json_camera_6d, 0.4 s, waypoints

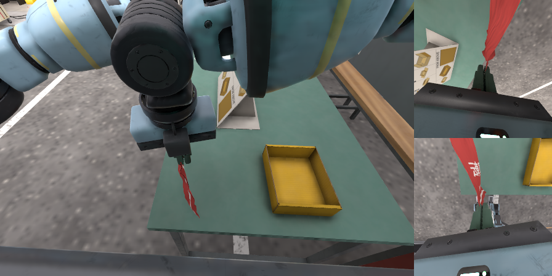R -44 35 347, 2 59 81, 98 -16 9, 2. L -94 -143 506, -1 44 90, -98 16 -9, 2. Base. Camera 1396, 0 -67 -75
{"right": {"position": [-0.044, 0.035, 0.347], "rotation": [-0.185, -0.794, 0.579, 0.982, -0.163, 0.090], "gripper": 0.002}, "left": {"position": [-0.094, -0.143, 0.506], "rotation": [0.181, 0.881, -0.436, -0.983, 0.159, -0.086], "gripper": 0.002}, "base": [0.000, 0.000, 0.000]}

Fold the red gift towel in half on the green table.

{"right": {"position": [-0.066, 0.043, 0.348], "rotation": [-0.101, -0.788, 0.607, 0.994, -0.099, 0.037], "gripper": 0.000}, "left": {"position": [-0.091, -0.143, 0.507], "rotation": [0.097, 0.897, -0.431, -0.995, 0.090, -0.038], "gripper": 0.000}, "base": [0.000, 0.000, 0.000]}
